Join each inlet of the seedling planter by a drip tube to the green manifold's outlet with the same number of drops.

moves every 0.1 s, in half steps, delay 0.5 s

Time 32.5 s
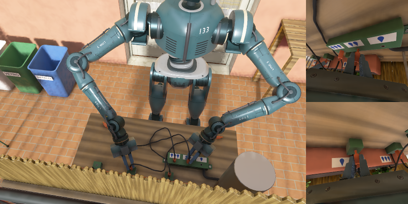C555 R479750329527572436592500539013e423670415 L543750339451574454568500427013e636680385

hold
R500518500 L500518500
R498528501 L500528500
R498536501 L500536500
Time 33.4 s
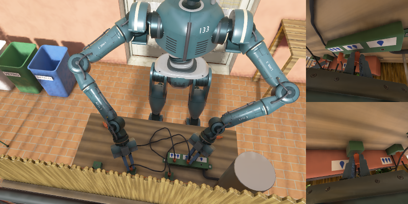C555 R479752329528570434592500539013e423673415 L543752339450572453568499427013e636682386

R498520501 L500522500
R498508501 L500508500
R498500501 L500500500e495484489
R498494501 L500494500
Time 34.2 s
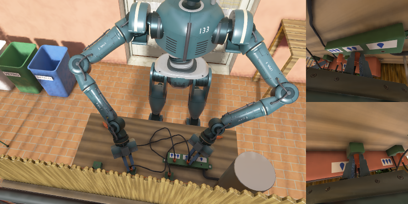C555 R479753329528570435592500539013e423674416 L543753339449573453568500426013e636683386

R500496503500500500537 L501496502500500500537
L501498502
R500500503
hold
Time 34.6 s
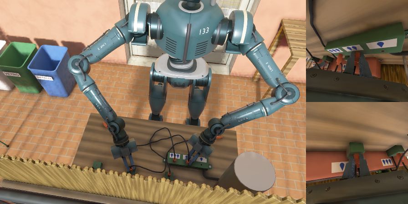C555 R479753329528571436592500539013e423673415 L543753339451574455568500427013e636681384

R497498507500500503500 L505496507497500500500
R493490517498500504500 L514490512496500498500
R486484529496504512500 L525484522491498491500
R482480537493506522500 L529482524483498483500
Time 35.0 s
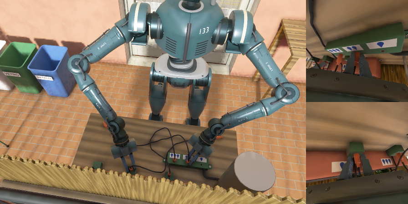C555 R479753329528571436592500539028e423673415 L543753339451574455568500427013e636681384

R480478541492508535500 L530482525477496470500
R477478543492512545500e496500508 L533478526472494461500
R475480544497514548500e503496493 L534478528475494457500
R473480546503512549500e509492481 L535480529480494453500
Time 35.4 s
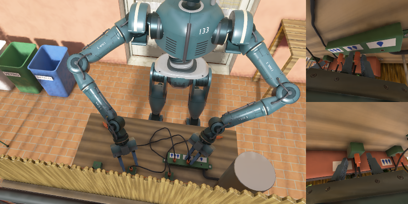C555 R478752331526572435592502539050e422673417 L544752340451574454568499427025e637681385

R473482548511512551500e515492472 L538482530486494449500
R473484548517514549500 L536482531491494445500
R473486548522514546500 L536484531497494446500e445496470
R473488548527512545500 L537488532504494446500e444496473
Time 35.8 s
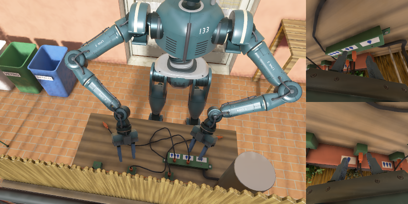C555 R473747340504571430591526532050e419673422 L551747346468574440567473431050e639682387

R471492549533512540500 L537490532511492446500e448500478
R471492549537514535500 L537492532517492447500e449502482
R472494551542516532500 L536492534523492450500e453494482
R473494548544514528500 L537494535528492453500e453480479
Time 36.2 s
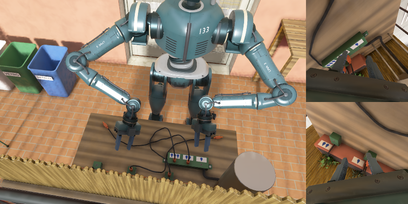C555 R467743350471570435579556526050e422672417 L559743352498572431554442439050e632682382

R473496548547514521500 L537498535533492457500e454464476
R473498548549514514500e513490484 L536502534539490461500e452454477
R473500548550516509500e512476482 L534506535544490465500e459452480
R474502547551516503500e510472483 L533512533547490470500e464454484
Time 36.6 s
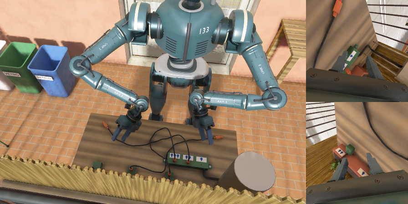C555 R461740361444570455562571533050e427671410 L567740359530571436531429436050e621681377

R474506547551516496500e505478489 L531520530550490477500e470462489
R476512546550516492500e501482494 L527526525552490483500e488488496
R477518543549516486500e495494503 L519532521552490491500e502514503
R479524539546516478500e489510512 L512536514548490496500
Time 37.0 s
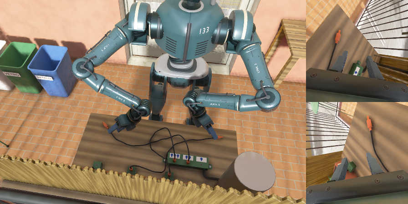C555 R455740371429569486555566551050e430670406 L575740367557570457513440421050e611674372

R483530531540514474500e492516510 L506528505536492499500
R488534521533514474500 L502520503524496500500
R494530512525510480500 L501512502
R498524504517506486500 L500504500503500500500
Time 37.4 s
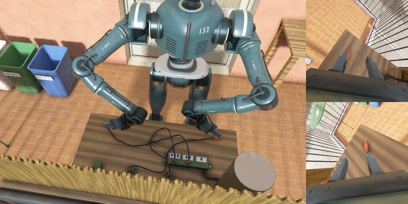C555 R448741382430568522562543566050e432665404 L582744374572568487511471405050e605667370

R500512500507504493500
hold
hold
R485518503500498500475 L508520497500500500475
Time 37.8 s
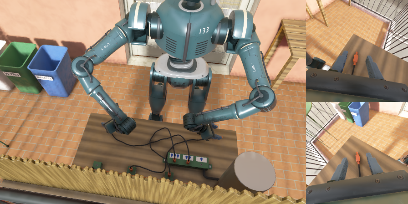C555 R444747388445567550574510567050e430668406 L583750375573567511516499401050e606672371

R472534505501498502500 L514538495
R473542507502500503500 L513544498499502498500
R482542505502500503500 L509540499
R490534502 L504532499
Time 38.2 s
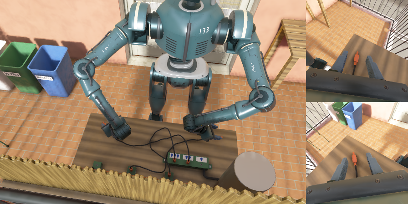C555 R444751389452566557576500565050e431670406 L583750375573567512516500401050e606672371

R496522501 L502520499500502500500
L499508498
hold
hold
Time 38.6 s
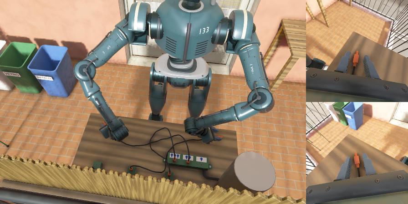C555 R440757390451565558576500565027e432673406 L586757375574567512516500401032e606676372

R502500499500500500475 L498502501500500500475
hold
hold
hold
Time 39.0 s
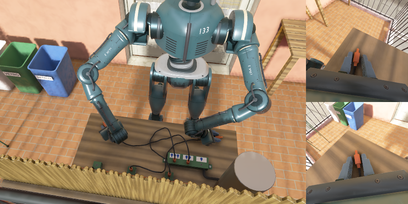C555 R438762390450564558576500565025e433677406 L586761375574566511514500401025e605679373

R500500500
hold
hold
hold
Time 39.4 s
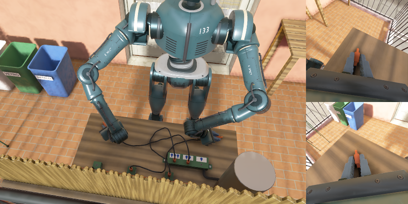C555 R438762390450564558576500565014e433677406 L586761374574566510514499401014e604679373

R499486498496498505500 L501488502496500501500
R499470498491496511500 L500474500487502502500
R499456496481494518500 L498460497474502501500
R500450490470492523500 L495454493462504502500e503464490
R499448481461490528500 L493450490453504506500e503460490
R499450474455490527500 L489452488449504511500e504464492
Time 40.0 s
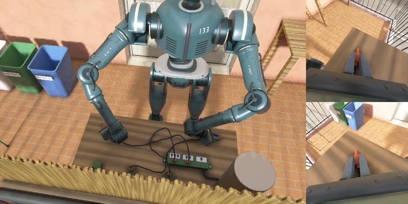C555 R438762390450564558576501565013e433677406 L586761375574566510514499401013e604679373

R500456466451490520500 L486456483451504517500
R500464461447490515500e489470505 L481460477452504522500
R500470454446490511500 L478466472455504527500
R499476450446490503500 L475470468459504531500
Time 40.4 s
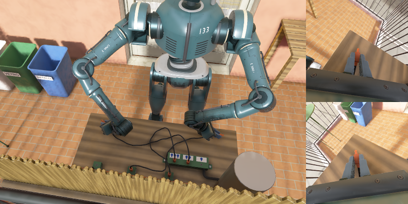C555 R438752388438566542570524567013e430671407 L585752374573568492512477403013e606673371

R499482450446490496500 L473478465464504535500
R498488448447490491500 L470484465466504538500
R498492445450490484500 L472490463470504541500
R500494444451490478500 L471494462475504544500
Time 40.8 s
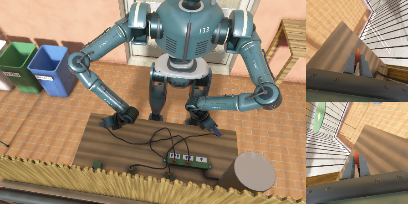C555 R439742380426567511560558556013e427663408 L582743369562570464515444418013e608666370

R499496447453490474500e471494542 L471496462480502548500e545490512
R498500448457492469500e474494543 L471500462486502549500
R497502446462492463500 L472504463491504550500
R497504446464492459500 L474506462496502549500
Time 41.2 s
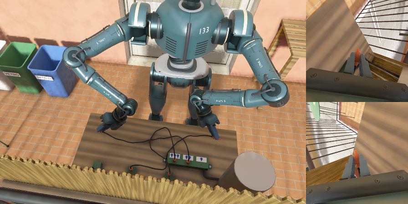C555 R438738369430568478560573533013e422661413 L576738362541571443531430435013e613662370

R498508448469492456500 L474510462501502550500
R497514446475492454500 L474514462506502550500e551506528
R498518448481492452500 L476520463512502548500
R497522451487492450500 L478522464516502547500
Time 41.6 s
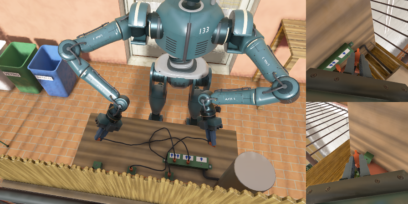C555 R438738357447569450574566514013e416660422 L569738353514572432554437444013e623661373

R496524456493492451500 L481524469520500542500
R498526462496494456500e505500487 L484524474521500537500
R499522471500496466500e508496477 L486520480517500527500
R501514480501498477500e508500480 L491516487511502516500
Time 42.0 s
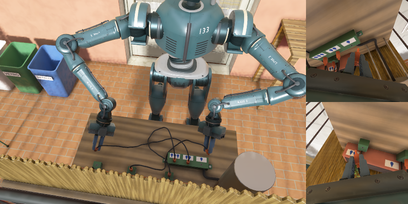C555 R438740345475570433591540508013e412661432 L564740345486573433573462443013e635662379

R500508490499498488500e503500493 L495508493506500508500
L499502498502500503500
hold
hold
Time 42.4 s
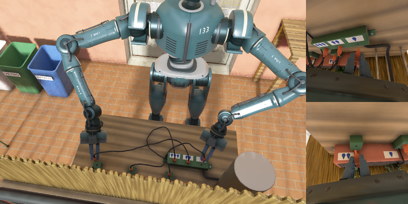C555 R437745337503571430599508512013e411662433 L560745338463574444579494440013e642665384

hold
hold
hold
hold
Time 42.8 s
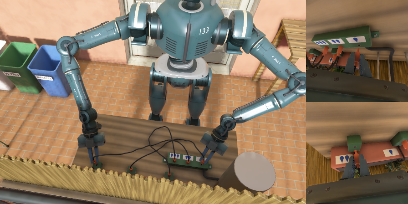C555 R437747335509571430599500513013e412662430 L559747337459574447579501439013e643666384

hold
hold
hold
hold
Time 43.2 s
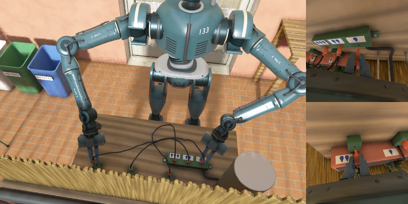C555 R437747335509571430599500513013e412662430 L559747337459574447579500439013e643666384

hold
R500506500 L498506501
R499512498 L498514501
R499512498 L500514500
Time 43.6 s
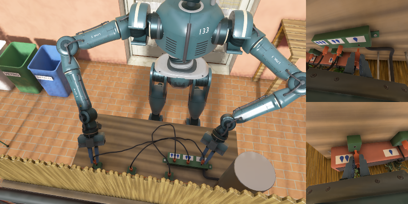C555 R437747335509571430599500513013e412662430 L559747337459574447579500439013e643666384

R500510500 L500510500
R500510500 L500510500
R500512500 L500512500
R500514500 L502514499
R500514500 L500514500
L500514500
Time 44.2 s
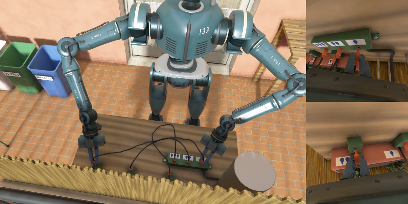C555 R437749335509571430599500513013e413663430 L559749337459574447579500439013e642668384

hold
hold
R500518500 L500518500e492502496
R498528501 L500528500
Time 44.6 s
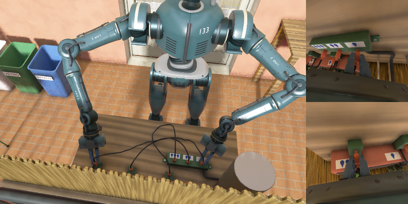C555 R437751335509571430599500513013e413665430 L559751337459574446579500439013e642669385

R498534501 L500536500
R497540500 L500542500
R497538500 L498536501
R498532501
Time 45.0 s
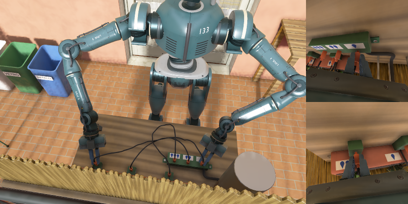C555 R437751335510571430599500513013e413666430 L559752337459573446579500439013e642670385

hold
hold
R498520501 L501522502
R498506501 L501508502
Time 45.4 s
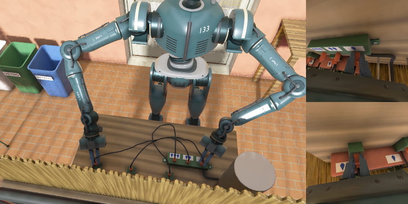C555 R437753335510569429599500514013e414669430 L559753337458572445579500439013e641672385

R498500501 L500500503
R498494501 L500496503
L500494503
hold
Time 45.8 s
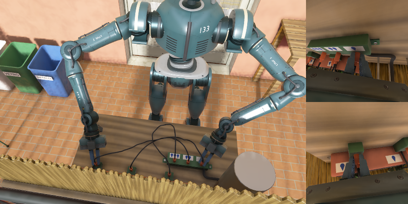C555 R438753335510569428599500514013e414669430 L559753337457572445579500439013e641672385

hold
R498494501500502500537 L501496502500500500537
R498496501 L501498502
R500500503500500500500
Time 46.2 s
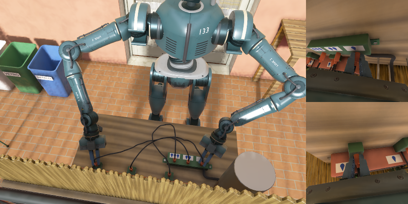C555 R437753334510571430599500514013e413667429 L559753337459574447579500439013e641671385

R501504504 L502500503
R499492516 L511492512
R495478535 L524478527
R490464558497504500500 L542464546498496501500
R484456575494506499500 L556456559495494503500e566480556
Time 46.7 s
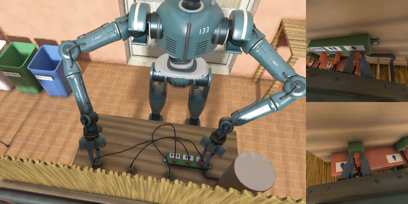C555 R437752334509571430599500513024e413666429 L559753337459574447579500439021e641670384

R475452583493510500500 L565452562492492506500
R469452585493512500500 L571454563490488507500
R467458579493512500500 L572460557490488507500
R467466567492510499500 L566466546491490504500
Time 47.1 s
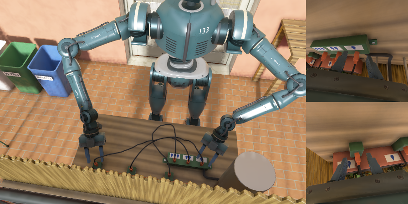C555 R437751338509571430599500513050e411665433 L562751340459574447579500439050e645669387

R471476552494508499500 L553476534492492503500
R478484538496506501500 L537484525495494503500
R487492519 L521492512
hold
